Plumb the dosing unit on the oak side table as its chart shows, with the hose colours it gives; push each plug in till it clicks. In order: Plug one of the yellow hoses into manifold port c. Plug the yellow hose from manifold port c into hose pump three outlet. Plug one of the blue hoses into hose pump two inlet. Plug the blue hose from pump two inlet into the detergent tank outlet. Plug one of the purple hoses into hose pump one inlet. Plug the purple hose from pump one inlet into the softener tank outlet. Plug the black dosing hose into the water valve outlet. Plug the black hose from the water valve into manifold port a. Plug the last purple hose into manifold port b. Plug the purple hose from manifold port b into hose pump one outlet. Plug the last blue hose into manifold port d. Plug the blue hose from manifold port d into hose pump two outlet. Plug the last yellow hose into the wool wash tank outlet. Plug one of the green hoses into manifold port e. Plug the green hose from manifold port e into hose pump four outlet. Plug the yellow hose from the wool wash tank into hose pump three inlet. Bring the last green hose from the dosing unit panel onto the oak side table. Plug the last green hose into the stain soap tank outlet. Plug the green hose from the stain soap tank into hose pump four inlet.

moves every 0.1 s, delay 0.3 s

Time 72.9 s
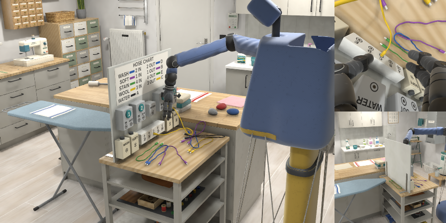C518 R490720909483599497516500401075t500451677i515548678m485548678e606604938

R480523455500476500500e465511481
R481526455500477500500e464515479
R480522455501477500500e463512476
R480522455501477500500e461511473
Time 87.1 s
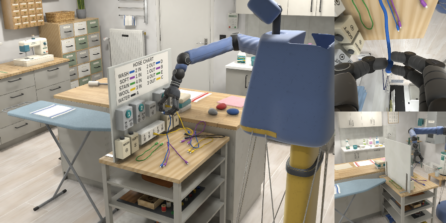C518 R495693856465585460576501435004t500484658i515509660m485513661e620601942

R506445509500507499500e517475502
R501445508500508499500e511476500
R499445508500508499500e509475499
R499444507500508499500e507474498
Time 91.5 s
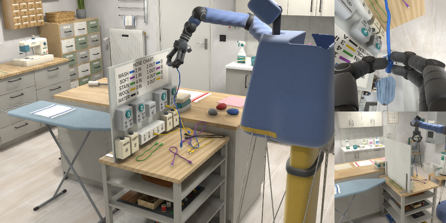C518 R502627870454585474549500413004t500484658i515509660m485513661e635572942

hold
hold
hold
hold
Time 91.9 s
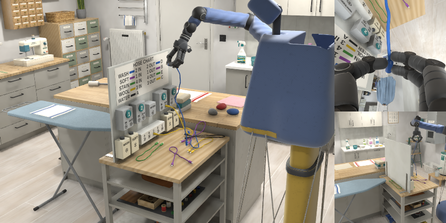C518 R502627870454585474549500413004t500484658i515509660m485513661e635572942

hold
hold
hold
hold
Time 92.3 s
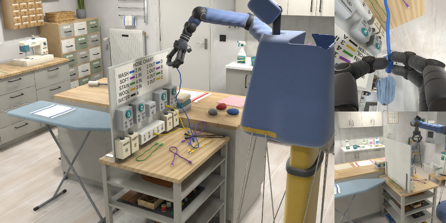C518 R502627870454585474549500413004t500484658i515509660m485513661e635572942

hold
hold
hold
hold
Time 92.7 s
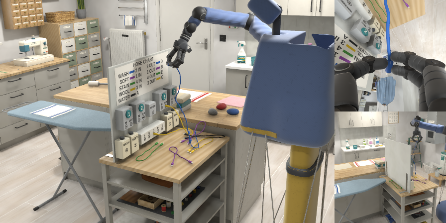C518 R502627870454585474549500413004t500484658i515509660m485513661e635572942

hold
hold
hold
hold
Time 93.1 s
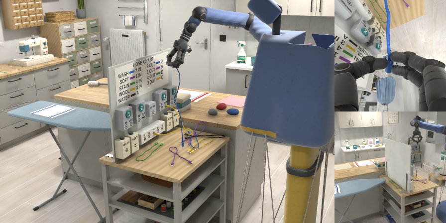C518 R502627870454585474549500413004t500484658i515509660m485513661e635572942

hold
hold
hold
hold
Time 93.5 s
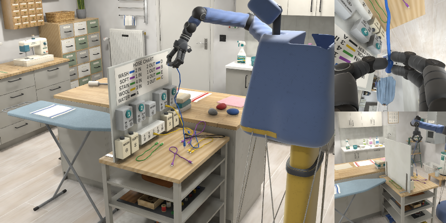C518 R502627870454585474549500413004t500484658i515509660m485513661e635572942

hold
hold
hold
hold
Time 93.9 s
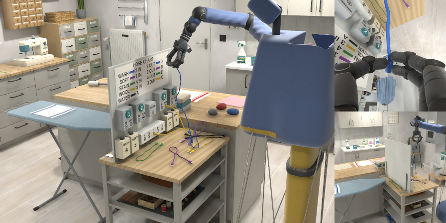C518 R502627870454585474549500413004t500484658i515509660m485513661e635572942

hold
hold
hold
hold
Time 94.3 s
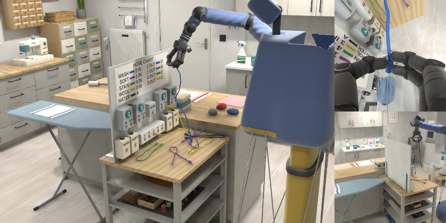C518 R502627870454585474549500413004t500484658i515509660m485513661e635572942

hold
hold
hold
hold
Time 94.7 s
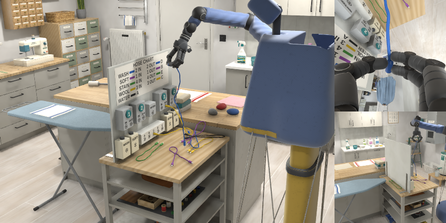C518 R502627870454585474549500413004t500484658i515509660m485513661e635572942

hold
hold
hold
hold
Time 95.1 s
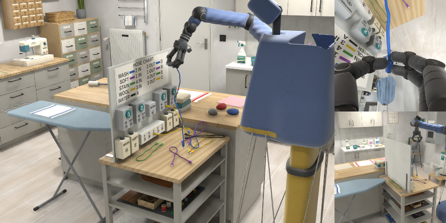C518 R502627870454585474549500413004t500484658i515509660m485513661e635572942

hold
hold
hold
hold
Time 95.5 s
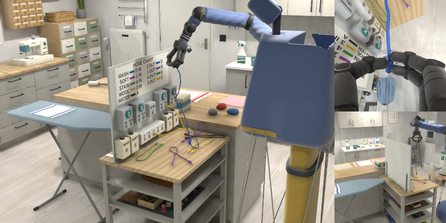C518 R502627870454585474549500413004t500484658i515509660m485513661e635572942

hold
hold
hold
hold
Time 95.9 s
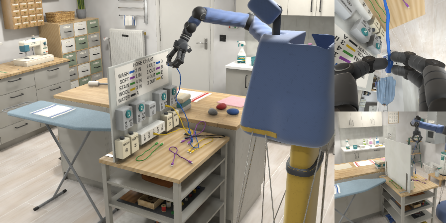C518 R502627870454585474549500413004t500484658i515509660m485513661e635572942

hold
hold
hold
hold
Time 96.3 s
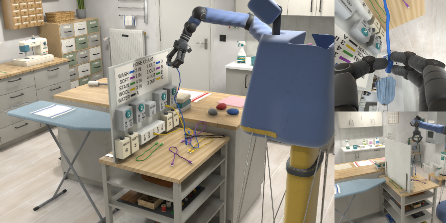C518 R502627870454585474549500413004t500484658i515509660m485513661e635572942

hold
hold
hold
hold
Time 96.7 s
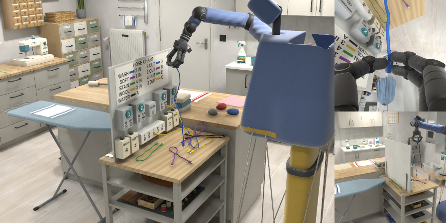C518 R502627870454585474549500413004t500484658i515509660m485513661e635572942

hold
hold
hold
R491499490500500501500
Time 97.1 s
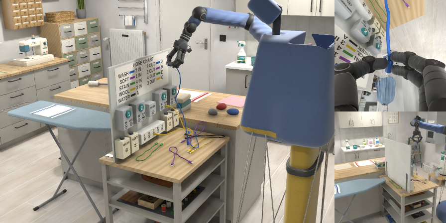C518 R502627870454585474549500413004t500484658i515509660m485513661e635572942

R481499480499500502500
R471499470498500504500e475502496
R465499465498501505500e471502495
R463499462497501505500e467506494
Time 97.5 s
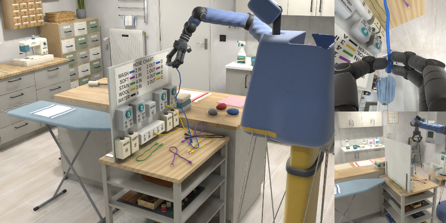C518 R500627867453584473549500413004t500484658i515509660m485513661e631572941

R463500462497500506500e467508493
R463503463498500506500e466509492
R466510465498500505500e466512491
R476526475499501502500e473518494
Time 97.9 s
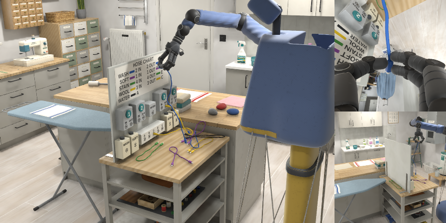C518 R484627853448580471548500413004t500484658i515508660m485513661e615572938

R488541486500502500500e483523498
R501549489501504499500e491524501
R512549488501506499500e495525502
R519547483500509500500e496526502
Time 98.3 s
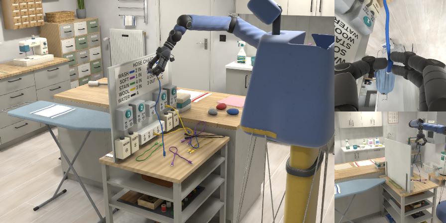C518 R472633842444577469548500412004t500484658i515508660m485513661e604575934

R522544478500511501500e496525502
R524544476500512502500e492525499
R523544476500512501500e488526497
R522545477500512501500e482524494
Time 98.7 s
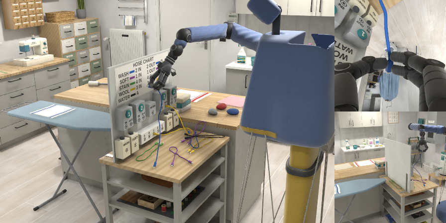C518 R476657836442578476538500408004t500484658i515508660m485513661e599587934

R519546479500513500500e478524490
R511546483500514497500e467521485
R500543487500516495500e459515477
R487537494500517492500e456509473
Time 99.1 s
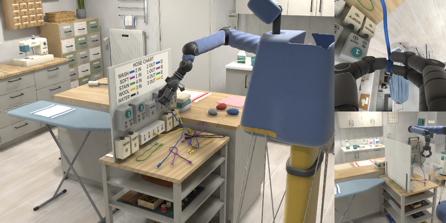C518 R484674828438577485524500403004t500484658i515508660m485513661e593594932

R476530501500516490500e459504472
R468524507499515488500e463501475
R465520511499514488500e467500476
R462518513499514488500
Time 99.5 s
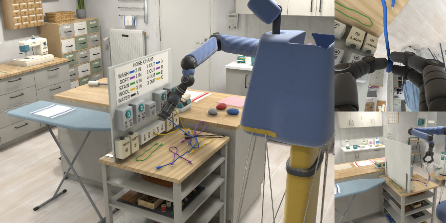C518 R483694824442582500498498400004t500484658i515508660m485513661e572601919

R462524513499514487500
R464531512499513488500
R468537512499512489500
R475543511498510491500e480526477
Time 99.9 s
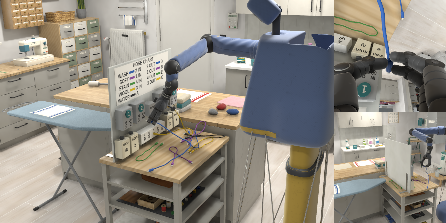C518 R468705829459591508477498403004t500484658i515508660m485513661e558603908

R479546510498508493500e486527482
R483548509498506495500e487531481
R485547508498505496500e489531482
R485543508499504497500
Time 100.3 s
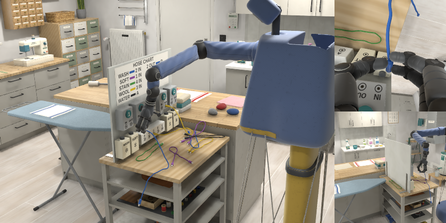C518 R455722835476596510461500408004t500484658i515508660m485513661e549613897

R484539508499502498500
R486533508500501499500
R486528507
R488523506
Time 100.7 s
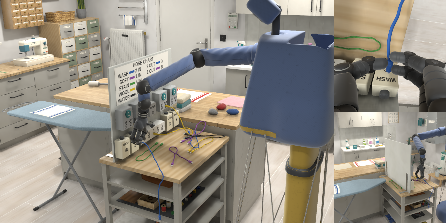C518 R449740839483598509455501411004t500484658i515508660m485513661e546622891

R490518505
R495510503
Rt500508496i500494497
R500498499t500507497m500492496
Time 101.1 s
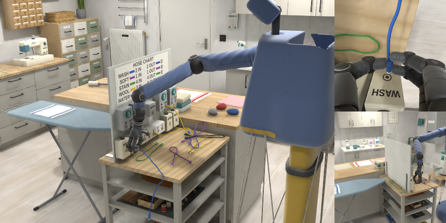C518 R443753842485598509454501411004t500484658i515508660m485513661e543630885

Rt500506497i500495498m500493496
Rt500505498i500496498m500494497
hold
hold
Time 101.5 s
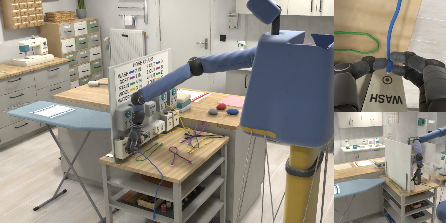C518 R441756843484598509454501411004t500484658i515508660m485513661e543632884

Rt500505498
hold
hold
hold
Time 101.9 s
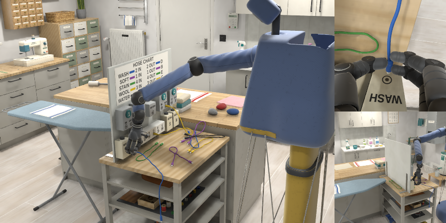C518 R441756843484598509454501411005t500483658i515509661m485513661e543632884

hold
hold
hold
hold
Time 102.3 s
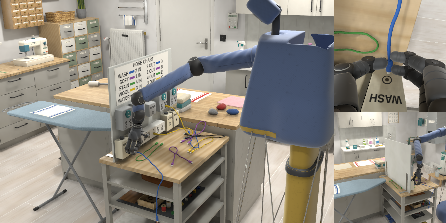C518 R441756843484598509454501411005t500483659i515509661m485513661e543632884

hold
hold
hold
hold
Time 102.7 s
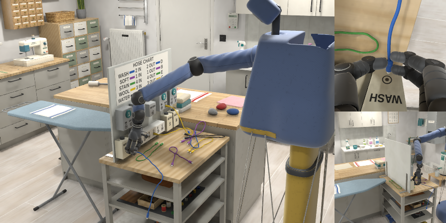C518 R441756843484598509454501411005t500483659i515509661m485513661e543632884

hold
hold
hold
hold
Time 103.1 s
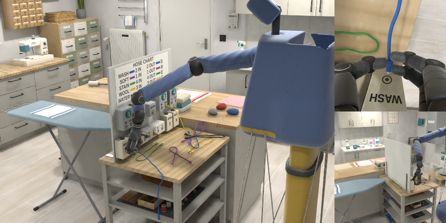C518 R441756843484598509454501411005t500483659i515509661m485513661e543632884

hold
hold
hold
hold
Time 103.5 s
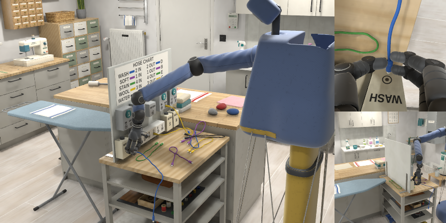C518 R441756843484598509454501411005t500483659i515509661m485513661e543632884

hold
hold
hold
hold
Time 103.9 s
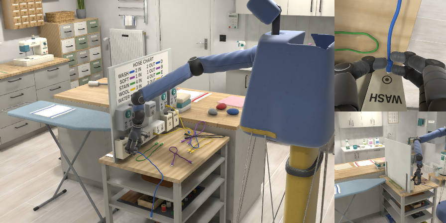C518 R441756843484598509454501411005t500483659i515509661m485513661e543632884

hold
hold
hold
hold
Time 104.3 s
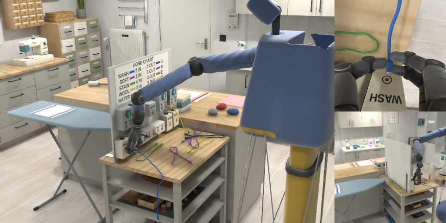C518 R441756843484598509454501411005t500483659i515509661m485513661e543632884

hold
hold
R502497498
R508489495500501501500
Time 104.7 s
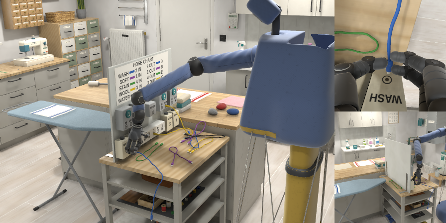C518 R441756843484598509454501411005t500483659i515509661m485513661e543632884

R515478490501502502500e506488512
R523467485502503503500e507483515
R528459484502503504500e509479518
R526453487502501505500t500506497i500494497
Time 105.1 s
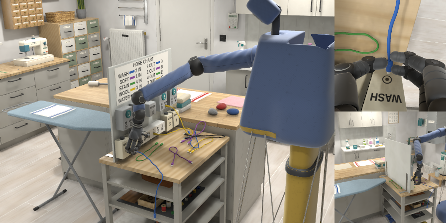C518 R443754842483598510453500412005t500483659i515509661m485513661e544629888

R522449491503498505500t500507496i500494496m500493496
R517446495503496505500t500508496i500493496m500492496
R515445498503495506500t500509495i500492495m500491495
R514446498504494506500t500510495e512466517
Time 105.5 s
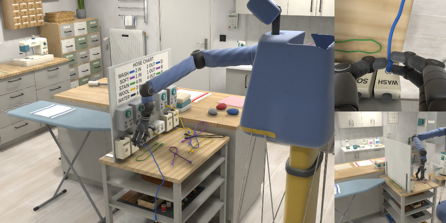C518 R454736837475596513451499413005t500483659i515509661m485513661e549618897

R514446498504494506500i500492495
R513446499503494506500
R513447501502493505500m500490495
R513449503502492504500i500492495e518471516
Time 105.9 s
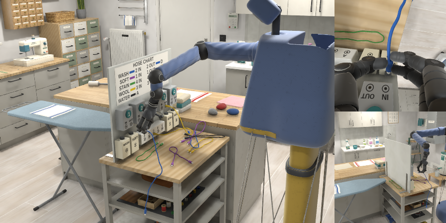C518 R460713836465592516458500409004t500484658i515508661m485513661e555604904

R512451502502492503500e519471515
R512452503502492503500e522473516
R512453504501492502500
R511454504500492502500
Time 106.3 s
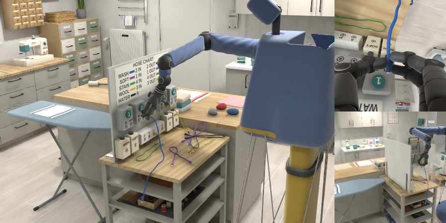C518 R466691837456588515468500405004t500484659i515508661m485513661e563591912

R511455505500491501500
R511456506501491501500
R511457505501491501500e527478514
R511458505500492501500e530466512
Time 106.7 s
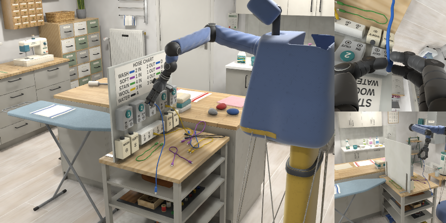C518 R470671839450586510480500402004t500484659i515508661m485513661e574582919

R511460506500492501500e532467512
R511463507500492501500e532479513
R511467509500492500500e530489513
R511470510500492500500
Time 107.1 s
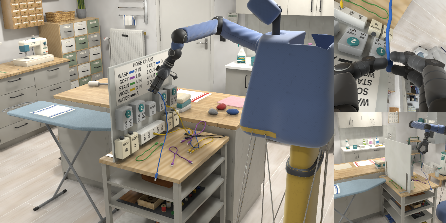C518 R475653842448585504492500400004t500484659i515508660m485513661e586568923

R511471509500493500500
R511473508500493499500t500509495i500493496m500491495
R510473508500493499500t500506497i500495497m500493496
R510475507500494500500t500507497i500494497m500492496
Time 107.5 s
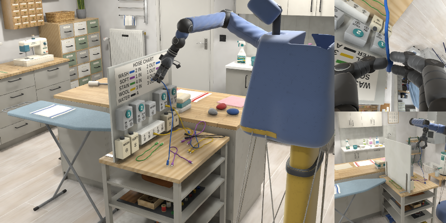C518 R480640847447585498504501400004t500484659i515508660m485513661e597563928

R509478506500495500500t500505498i500496498m500494497e521496507
R506486503
R502495500500499499500
Ri500495497
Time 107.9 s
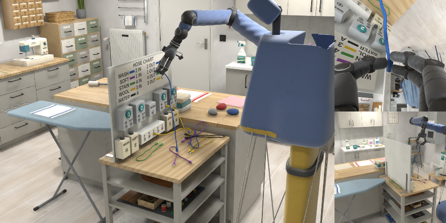C518 R484630850447585494513500401004t500484659i515508661m485513661e604562931

hold
hold
hold
hold
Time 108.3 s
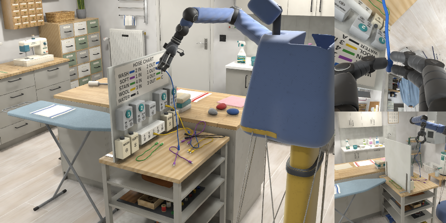C518 R485627851448585492516500401005t500484659i515508661m485513661e607560931

R501498499
hold
hold
hold
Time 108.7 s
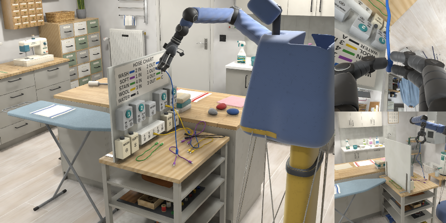C518 R485627851448585492515500401005t500484659i515508661m485513661e607560931

hold
hold
hold
hold
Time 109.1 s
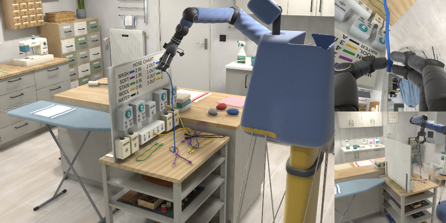C518 R485627852448585492515500401005t500484659i515508661m485513661e607560931

hold
hold
hold
hold
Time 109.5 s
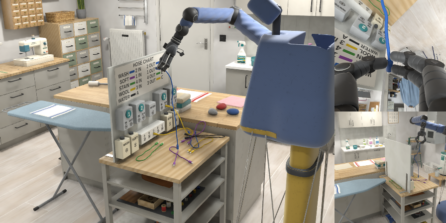C518 R485627852448585492515500401005t500484659i515508661m485513661e607560931

hold
hold
hold
hold
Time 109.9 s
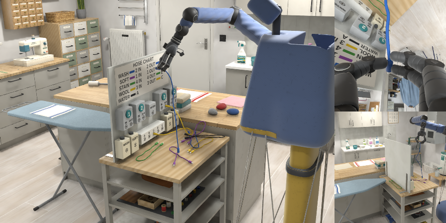C518 R485627852448585492515500401005t500484659i515508661m485513661e607560931

hold
hold
hold
hold
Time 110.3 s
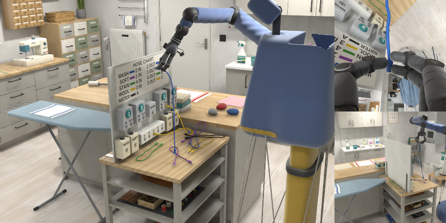C518 R485627852448585492515500401005t500484659i515508661m485513661e607560931

hold
hold
hold
hold
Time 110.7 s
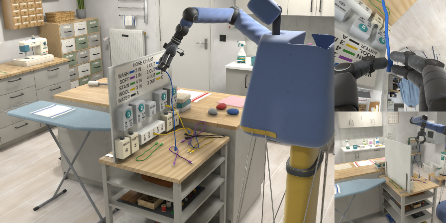C518 R485627852448585492515500401004t500484659i515508661m485513661e607560931

hold
hold
hold
R489501497500497500500t500506497
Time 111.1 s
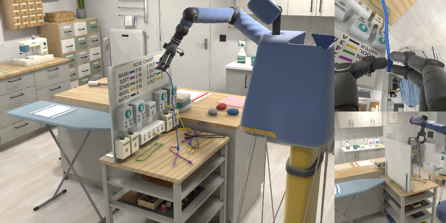C518 R485627852448585492515500401004t500484659i515508661m485513661e607560931

R476503497500495500500
R463506497500493500500t500505497
R456510496500491500500e475509492
R462523496501493499500
